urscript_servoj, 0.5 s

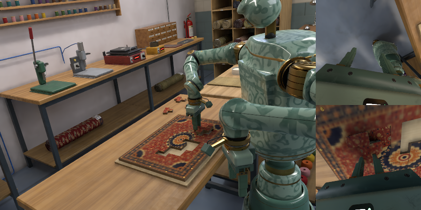R joints 86 53 -104 133 98 -94 -29, 324 -201 911, -1 0 -100, 64 77 -1, 26. L joints 103 89 -99 129 -125 107 5, 331 392 1014, -1 0 -100, 0 -100 0, 69. Torso joints 353. Base. Camera 544 1003 1511, -3 -93 -36, -99 8 -12
servoj([1.5003, 0.9286, -1.8203, 2.3263, 1.7133, -1.6384, -0.5131]) # right
rq_move(195) # right
servoj([1.7910, 1.5571, -1.7202, 2.2492, -2.1842, 1.8746, 0.0935]) # left
rq_move(96) # left
set_torso([0.353])
set_base([0.000, 0.000, 0.0000])

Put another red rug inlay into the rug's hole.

servoj([1.4709, 0.9250, -1.8266, 2.3118, 1.6739, -1.6215, -0.5221]) # right
rq_move(253) # right
set_base([0.000, 0.000, 0.0004])
